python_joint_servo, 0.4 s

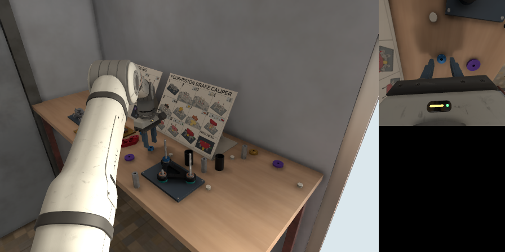R joints -40 60 59 -1 62 -56, 601 452 41, 0 -2 -100, -99 -11 1, 39. Torso joints 519. Base. Camera 46 -217 571, 68 56 -47, 63 -78 -1
arm.servo_j([-0.700, 1.044, 1.025, -0.014, 1.087, -0.971])
arm.gripper.move(0.039)
torso.move(0.519)
base.move(0.000, 0.000, 0.000)

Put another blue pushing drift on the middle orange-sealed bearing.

arm.servo_j([-0.697, 1.044, 1.035, 0.002, 1.064, -0.970])
base.move(0.000, 0.000, 0.001)
